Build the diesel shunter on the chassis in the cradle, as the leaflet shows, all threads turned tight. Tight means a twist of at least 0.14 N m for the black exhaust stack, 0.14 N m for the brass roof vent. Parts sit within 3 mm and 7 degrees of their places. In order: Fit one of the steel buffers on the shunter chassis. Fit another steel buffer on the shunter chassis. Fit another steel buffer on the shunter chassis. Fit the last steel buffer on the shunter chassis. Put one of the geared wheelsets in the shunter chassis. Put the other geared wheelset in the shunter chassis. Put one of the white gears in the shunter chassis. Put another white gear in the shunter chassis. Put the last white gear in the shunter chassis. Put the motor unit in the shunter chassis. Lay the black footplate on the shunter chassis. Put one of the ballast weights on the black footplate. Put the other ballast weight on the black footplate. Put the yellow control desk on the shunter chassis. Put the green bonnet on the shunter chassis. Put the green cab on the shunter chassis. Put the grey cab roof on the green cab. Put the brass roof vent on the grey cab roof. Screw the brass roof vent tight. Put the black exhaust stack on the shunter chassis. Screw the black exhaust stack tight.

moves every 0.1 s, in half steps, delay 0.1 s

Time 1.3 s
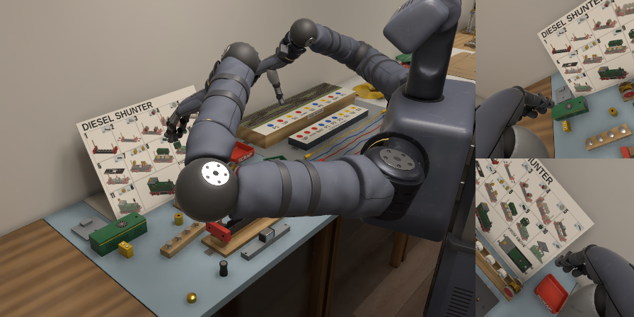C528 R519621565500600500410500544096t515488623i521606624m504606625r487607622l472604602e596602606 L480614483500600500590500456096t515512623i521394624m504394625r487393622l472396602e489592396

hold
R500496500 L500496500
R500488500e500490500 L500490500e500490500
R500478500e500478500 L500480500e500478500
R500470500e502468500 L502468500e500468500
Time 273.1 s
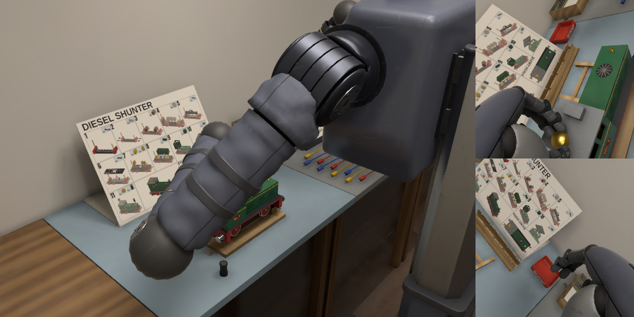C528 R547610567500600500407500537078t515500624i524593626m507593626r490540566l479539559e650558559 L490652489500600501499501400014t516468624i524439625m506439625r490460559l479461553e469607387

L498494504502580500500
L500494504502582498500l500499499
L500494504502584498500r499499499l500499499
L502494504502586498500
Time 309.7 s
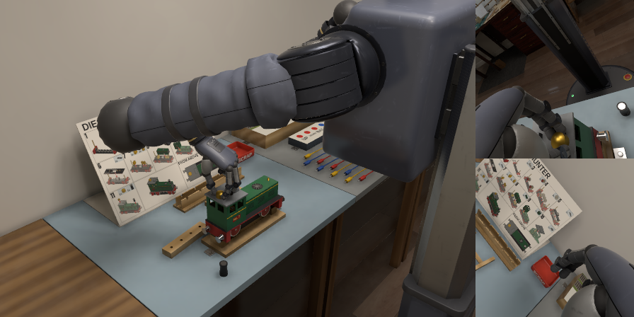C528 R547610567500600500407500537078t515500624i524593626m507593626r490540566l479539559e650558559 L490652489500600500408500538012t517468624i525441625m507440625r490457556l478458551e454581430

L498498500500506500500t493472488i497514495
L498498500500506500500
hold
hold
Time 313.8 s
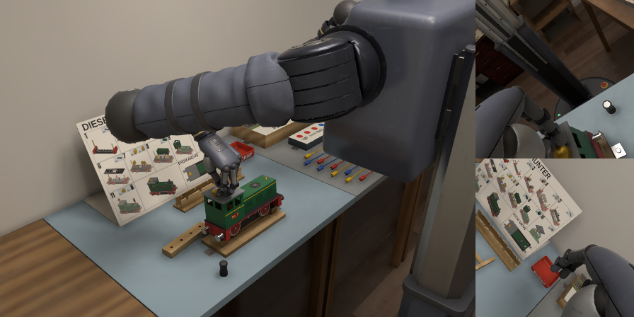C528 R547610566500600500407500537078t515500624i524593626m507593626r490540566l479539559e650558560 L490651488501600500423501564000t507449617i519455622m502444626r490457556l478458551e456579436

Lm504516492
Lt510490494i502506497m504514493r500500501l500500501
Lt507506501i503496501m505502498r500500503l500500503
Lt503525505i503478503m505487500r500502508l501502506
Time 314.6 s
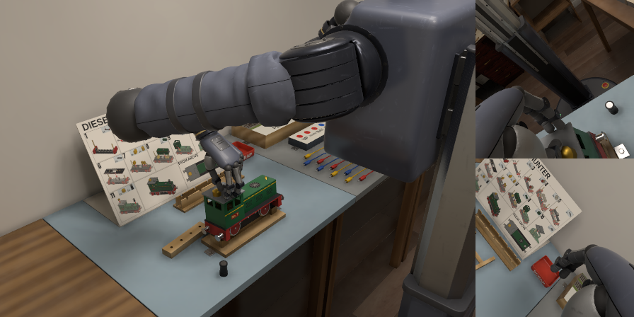C528 R547610566500600500407500537078t515500624i524593626m507593626r490540566l479539559e650558559 L492650488501600500423501564016t513461618i524432625m506427627r490459563l479461559e456579436

Lt506532507r500500502
Lt507532506m500500499r500500502
Lt506534506r500501501
Lt506535506m500501500r500501501
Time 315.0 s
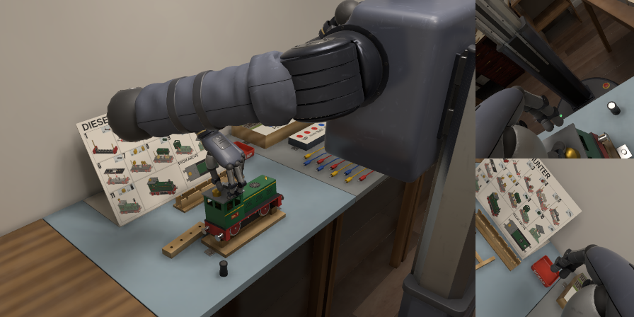C528 R547610567500600500407500537078t515500624i524593626m507593626r490540566l479539559e650558559 L493650488502600500423501564022t515464619i524428626m506426626r490459566l478461559e456579436

Lt507534506
Lt507535505
Lt507536505
Lt507538504
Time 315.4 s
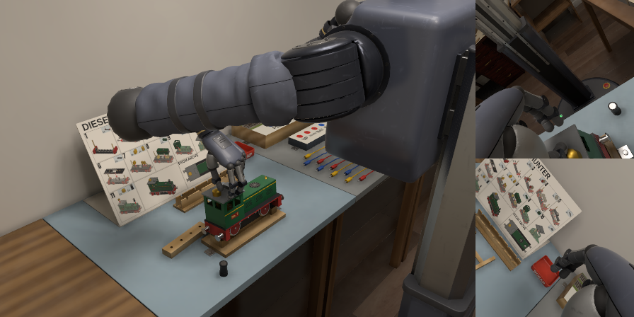C528 R548610566500600500407500537078t515500624i524593626m507593626r490540566l479539559e650558559 L493650488502600500423501564022t516465621i524428626m506427626r490460566l478461559e456579436

L479508504t507540503
L477498503t507542502
L472496513t506543501
L473504523t499519500
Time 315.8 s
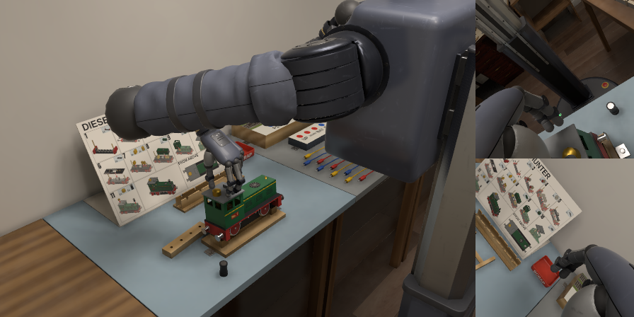C528 R547610567500600500407500537078t515500624i524593626m507593626r490540566l479539559e650558560 L490648490501600500423500564058t523501625i524428626m506427626r490460566l478461559e455578436

L486508520500500502500t494484500
L497516508t493475501
L502520500t495480500
L498516500t498490499
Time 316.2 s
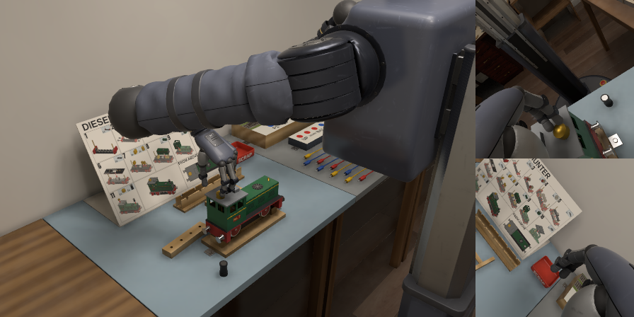C528 R547610567500600500407500537078t515500624i524593626m507593626r490540566l479539559e650558560 L488650492500600500423500564041t516483625i524427626m506428625r490460566l478461559e457579439

L496516502t499500499m500505500
Lt500495499m500501500
Lm500499500
Lm500499500
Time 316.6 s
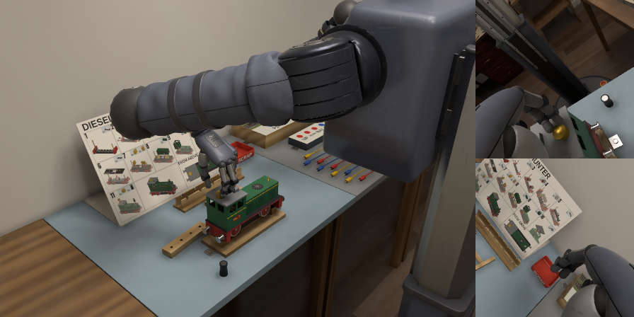C528 R547610567500600500407500537078t515500624i524593626m507593626r490540566l479539559e650558560 L488651492501600499423501564035t515478624i524427625m506428625r490460566l478461559e457579439

Lt500496500i499500500
hold
Lt500497500
Lt500497500i500501500
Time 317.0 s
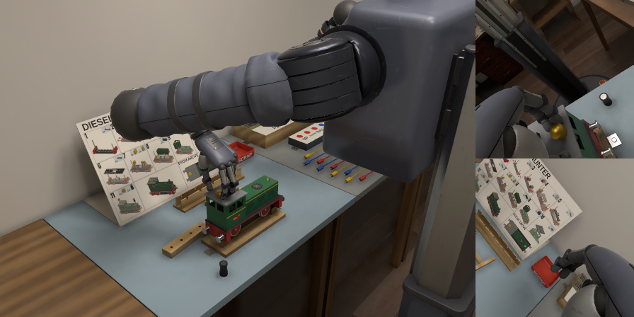C528 R546610567500600500407500537078t515500624i524593626m507593626r490540566l479539559e650558560 L488652492500600499423501564033t515474624i524425625m506427625r490460566l478461559e457580439

Lt500497500
Lt500497500
Lt500497500
hold
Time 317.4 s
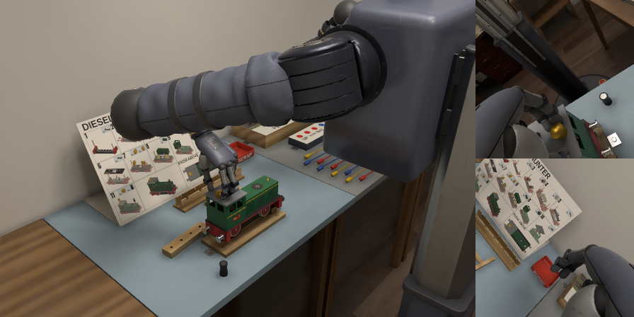C528 R547610567500600500407500537078t515500624i524593626m507593626r490540566l479539559e650558560 L488652492500600500423500564029t515470624i524424626m506427625r490460566l478461559e457580439

Lt500498501
Lt500498501
Lt499497500
Lt499495500
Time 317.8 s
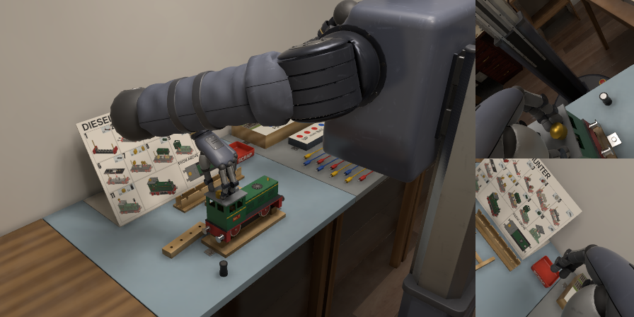C528 R547610567500600500407500537078t515500624i524593626m507593626r490540566l479539559e650558560 L488652492500600500423500564027t515468625i524424626m506427625r490460566l478461559e457580439

Lt500495500
Lt500496500
Lt500495500
Lt500495500
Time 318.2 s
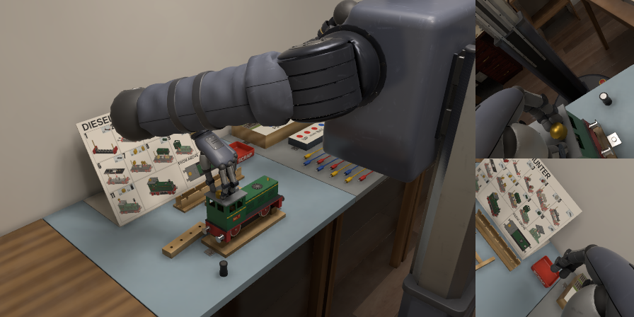C528 R547610567500600500407500537078t515500624i524593626m507593626r490540566l479539559e650558560 L488652492500600500423500564022t515462625i524424626m506427625r490460566l478461559e457580439

Lt500495500
Lt500497498i499503499m500503499
Lt501492496i499506499m500506498r500499498l501500498
Lt501489495i499509499m500508498r500500497
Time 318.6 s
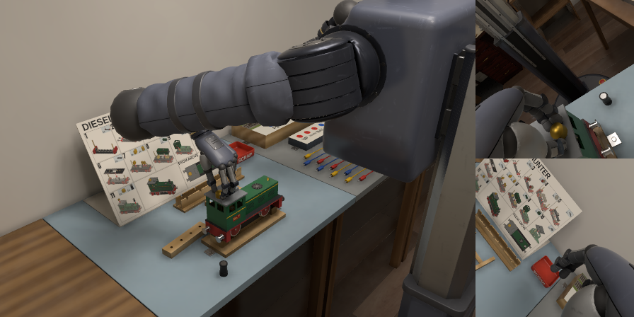C528 R547610567500600500407500537078t515500624i524593626m507593626r490540566l479539559e650558560 L488652492500600500423500564016t515458624i524425625m506428625r490460566l479461559e457580439

L500502500t501489495r500500497l501499497
L502502496t501490496r500500497
L505502494r500500497l501500498
L503502494r500500497l500500498
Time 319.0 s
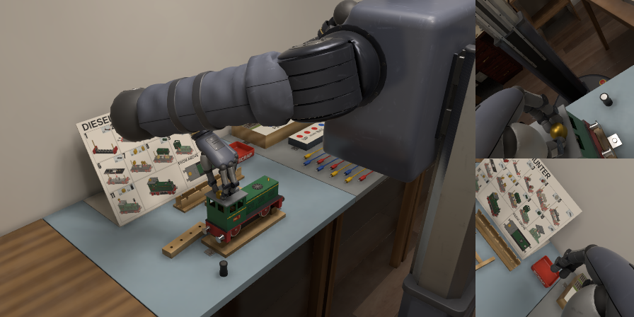C528 R547610567500600500407500537078t515500624i524593626m507593626r490540566l479539559e650558560 L489652492500600500423500564014t515457623i524426625m506429625r490460562l479460556e457580438

L505502494r500500497l500500498
L505502494t501489496l500500498
L507502493m500504499r500499497l500499498
L507502491
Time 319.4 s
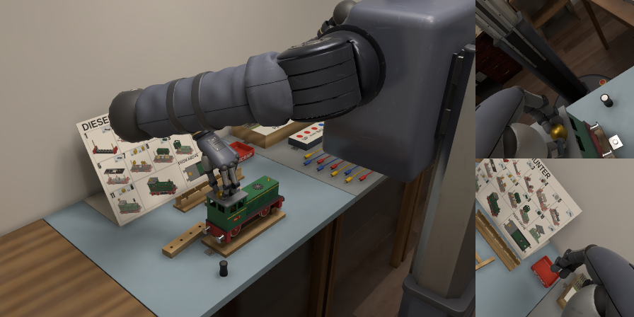C528 R547610567500600500407500537078t515500624i524593626m507593626r490540566l479539559e650558560 L489652491500600500423500564014t515458624i524428625m506430625r490460559l479460553e457580438

L507502491
L507504493i499505499r500499498l500499498
hold
L502504496
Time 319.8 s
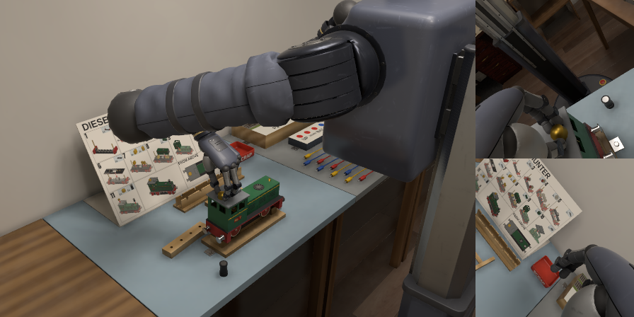C528 R547610567500600500407500537078t515500624i524593626m507593626r490540566l479539559e650558560 L490652490499600501423499564014t515458624i524428625m506430625r490458556l478459551e456580437

L502504498r499498499
hold
Lt501494498i500503499m500502499r500499500
Lt499500500i500501500m500501500r501501500
Lt500502500i500499500m500498500
Lt500503500i500497500m500497500r500501500
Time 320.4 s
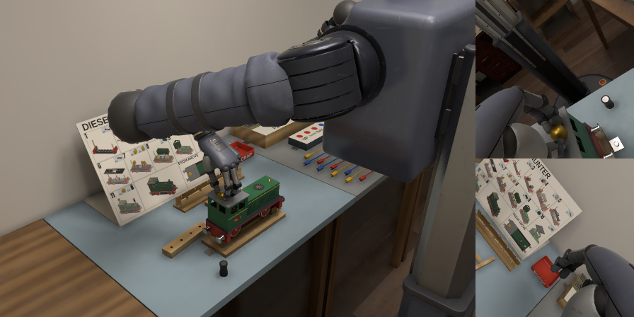C528 R547610567500600500407500537078t515500624i524593626m507593626r490540566l479539559e650558560 L490652490499600500423499564016t515459624i524427625m506430625r491458556l478459551e456580437

Lt500504500i500495500m500495500
Lt500509500r500501502l500501501
Lt500515500i500499500m500499500r500501503l500501503
Lt501515500i500503500m500502500r500501507l501502506
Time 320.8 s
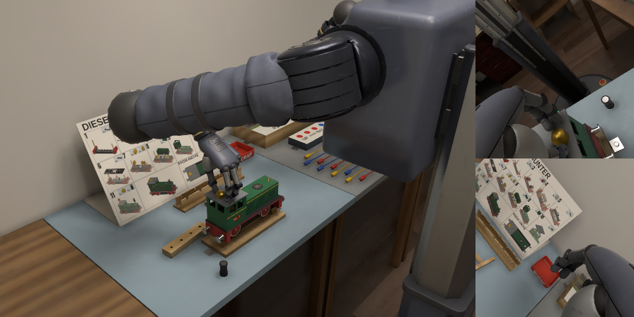C528 R547610567500600500407500537078t515500624i524593626m507593626r490540566l479539559e650558560 L490652490500600500423500564030t514469624i524424625m506426625r491459557l478459552e456580437

Lt501513500l500500504
Lt500503500i500505500m501504500r499500507l501501506
Lt500498500i500505500
Lt500499500i500501500m501500500
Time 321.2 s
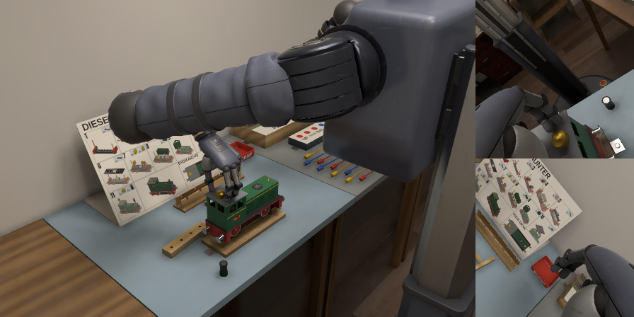C528 R547610567500600500407500537078t515500624i524593626m507593626r490540566l479539559e650558560 L490652490500600500423500564036t515479624i524427625m507429625r490460565l479461559e456580437

Lt500495500i500502500m500502500r500500499l500500501
L498502500500494500500t501488498i499506499m499505499r500500497l500500498
L498500498500482500500t502479495i499511498m499510497
L498500496500476500500t502476493i499514497m499512496r500500497l501500497e490496479
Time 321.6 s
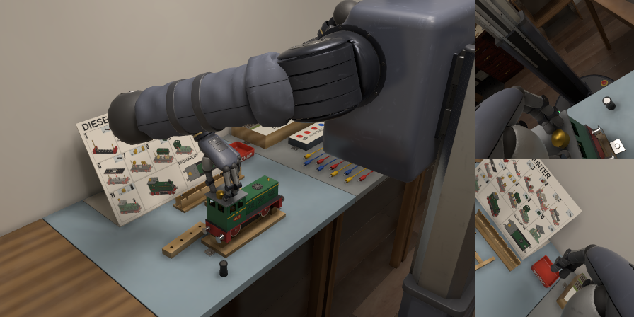C528 R547610567500600500407500537078t515500624i524593626m507593626r490540566l479539559e650558560 L490652490500600500419500559019t516467622i523433625m506435624r490459564l479461558e456581436

L498500498500478500500t499508502i501499501m500497501r500500502l500500502
L500500498500486500500t499512503i501496501m501494502r500500502l500500502
Lt500513502i500495501m501494502
Lt500508501i500496501m500498501r500500501
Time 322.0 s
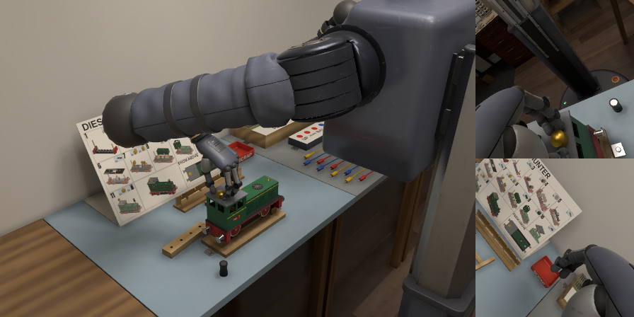C528 R547610567500600500407500537078t515500624i524593626m507593626r490540566l479539559e650558560 L490652489500600500413500549027t515474624i524432625m507431625r490460565l478461559e455580433

L498502500t500506501i500499500
L500500500i500501500
Lt500502501
L498500498t500501500
Lt500494500i500505500m500505500
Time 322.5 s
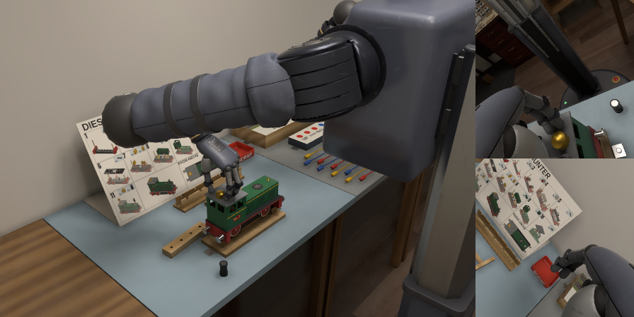C528 R547610567500600500407500537078t515500624i524593626m507593626r490540566l479539559e650558560 L490652489500600500413500549032t515478625i524431625m506431626r490460566l478461559e455580433

Lt500492499
Li500505500m500506500
Lt500493500i500505500m500506500
Lt500496500i500505500m500506500
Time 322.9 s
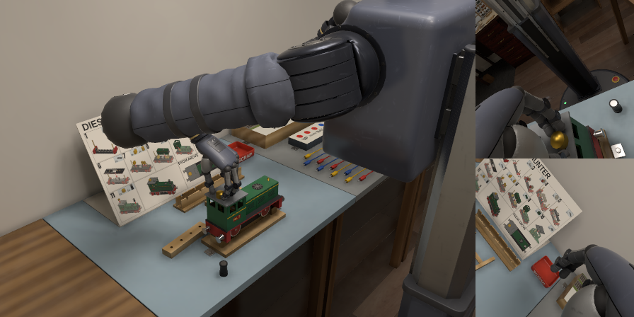C528 R547610567500600500407500537078t515500624i524593626m507593626r490540566l479539559e650558560 L490652489500600500413500550020t515471624i524437625m506436626r490460566l478461559e455580433

Lt500496500i500506500m500500499
Lt501492498i499504499m500505498
Lt502480493i498509496m500510495r500500498l500500498
Lt503471488i497513494m499516493r500500497l501500497
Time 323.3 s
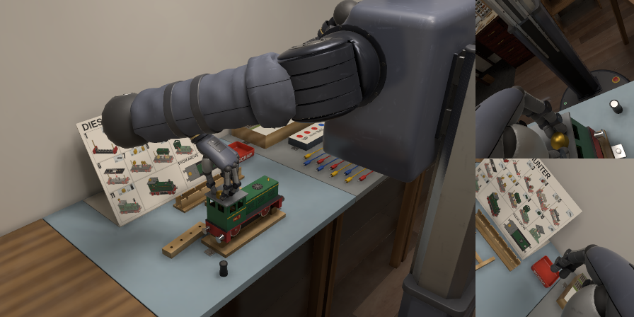C528 R547610567500600500407500537078t515500624i524593626m507593626r490540566l479539559e650558560 L490652489500600500413500550015t515469625i524439626m506438626r490460566l478461559e455580433

Lt502477491i498511495m499513494
Lt502480492i498510496r500500497l501499497
Lt502479492r500500497
Lt502480493l500499498
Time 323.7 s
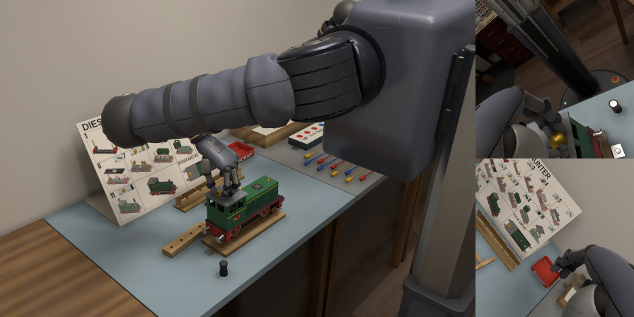C528 R546610567500600500407500537078t515500624i524593626m507593626r490540566l479539559e650558560 L490652489500600500413500550013t515467624i524440625m506438625r490460561l479460555e455580433

Lt502479492i498510497r500500497l500500498
Lt502476490i498512496m500514494l500500498
Lt503473488i497513495m500515493r500499497l500499498
Lt501480493i498509497m500512495l500499498
L500500500500502500500r500499498
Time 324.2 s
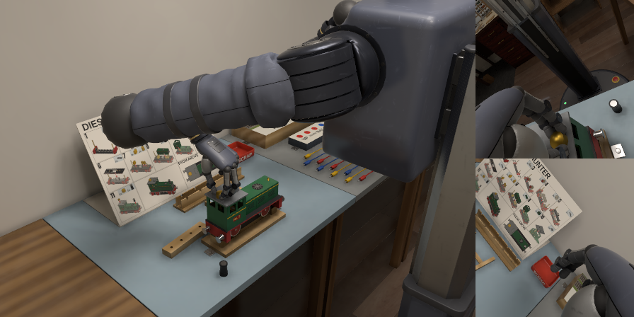C528 R546610567500600500407500537078t515500624i524593626m507593626r490540566l479539559e650558560 L490652489500600500413500550012t516467624i524440625m507438625r490459557l478459552e455580433

L500500500500504500500t501478491i498511496m499513494r500499499l500499499
L500500500500504500500t501480493i498510497m499512495
L500500500500504500500r499499499
Lr499499499
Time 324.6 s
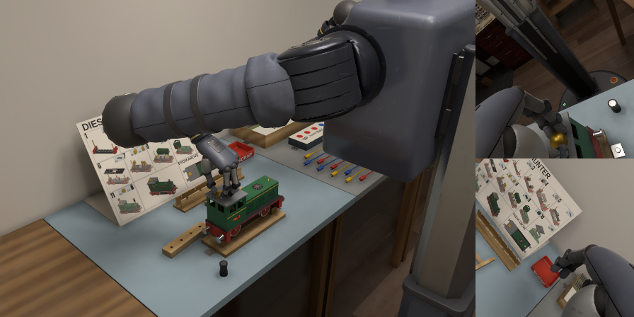C528 R547610567500600500407500537078t515500624i524593626m507593626r490540566l479539559e650558560 L490652489500600500415500552012t515467624i524441625m506438625r490458556l478458551e455580433

L500500500500504500500
hold
L500500500500504500500
L500500500500504500500
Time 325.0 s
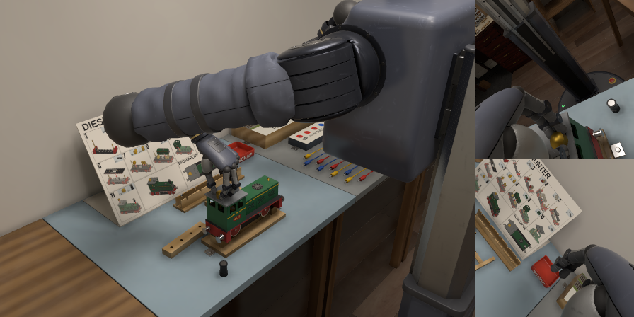C528 R547610567500600500407500537078t515500624i524593626m507593626r490540566l479539559e650558560 L490652489500600500416500555013t515467624i524441625m506439625r490458556l478458551e455580434

L500500500500504500500
L500500500500504500500
hold
L500500500500504500500
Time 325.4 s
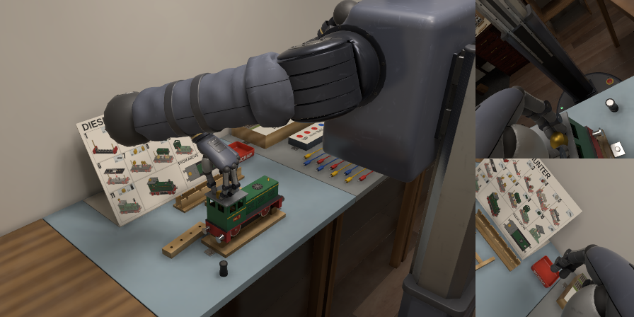C528 R547610567500600500407500537078t515500624i524593626m507593626r490540566l479539559e650558560 L490652489500600500417500556013t516467624i524441625m506439625r490458556l478458551e455580435

hold
L500500500500504500500t500479492i498510496r500499500
L500500500500504500500
L500500500500504500500t500478492m500512495
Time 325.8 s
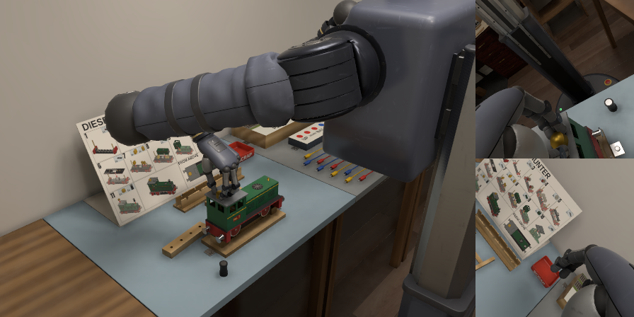C528 R547610567500600500407500537078t515500624i524593626m507593626r490540566l479539559e650558560 L490652489500600500419500559012t515467624i524440625m506439625r490457556l478458551e456580435

L500500500500504500500
L500500500500506500500t500477491i497511496
L500500500500506500500
L500500500500504500500t501475490i497512495m500513494
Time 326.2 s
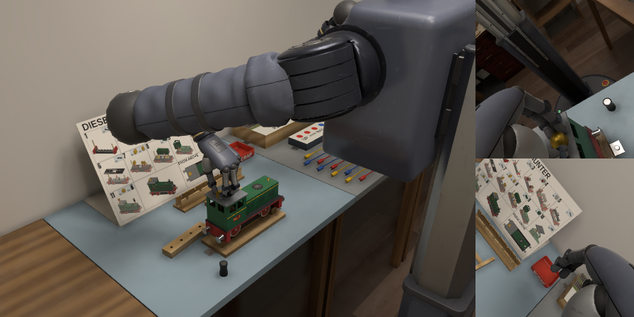C528 R547610567500600500407500537078t515500624i524593626m507593626r490540566l479539559e650558560 L490652489500600500422500562012t515467624i523440625m506439625r490457556l478458551e456580436

L500500500500504500500t501472488i498514494m499514493
L500500500500506500500t501471487i498515494m499515493
hold
L500500500500504500500
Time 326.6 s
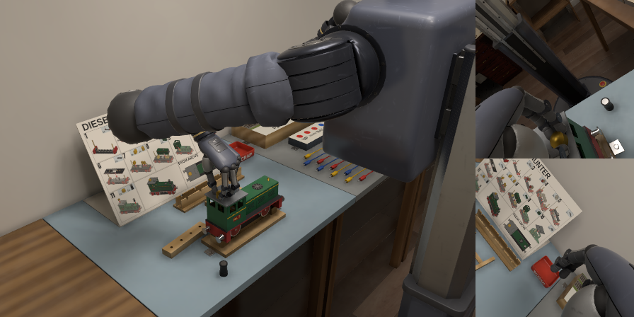C528 R546610567500600500407500537078t515500624i524593626m507593626r490540566l479539559e650558560 L490652489500600500424500564011t516466624i524440625m505439625r490457556l478458551e456580437

L500500500500506500500
hold
L500498500500504500500
L500498498500506500500
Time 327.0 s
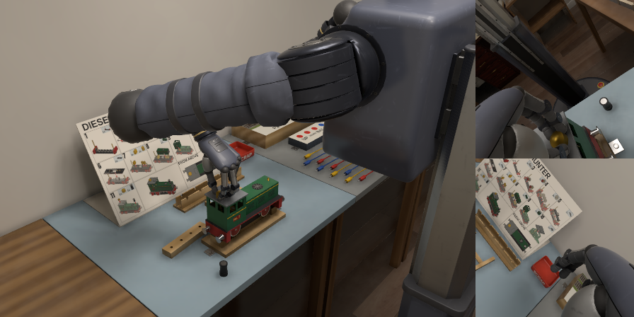C528 R547610567500600500407500537078t515500624i524593626m507593626r490540566l479539559e650558560 L490652489500600500426500567011t516466624i524440625m505439625r490457556l478458551e457580438

L500500498500506500500
L500500500500504500500
L500498498500504500500t499472488
L500498498500506500500
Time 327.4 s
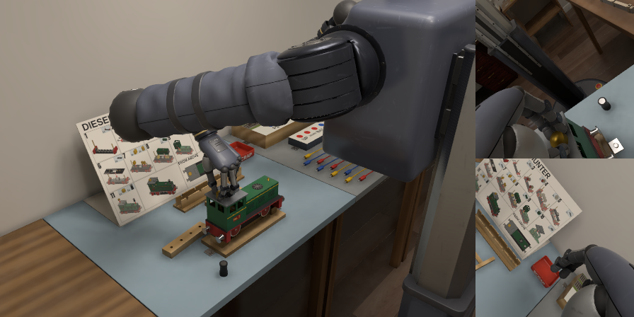C528 R547610567500600500407500537078t515500624i524593626m507593626r490540566l479539559e650558560 L490652489500600500428501570011t516466624i524441625m505440625r490457556l478458551e457580438

hold
L500500500500504500500
L500498498500506500500
L500498498500506502500t497473488
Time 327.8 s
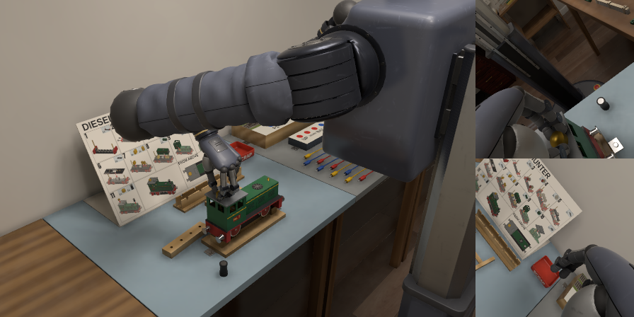C528 R547610567500600500407500537078t515500624i524593626m507593626r490540566l479539559e650558560 L490652489501600500431501572011t517466624i524441625m504440625r490457556l478458551e457580439

L500500500500506502500
L500500498500506500500
hold
L500498498500506500500
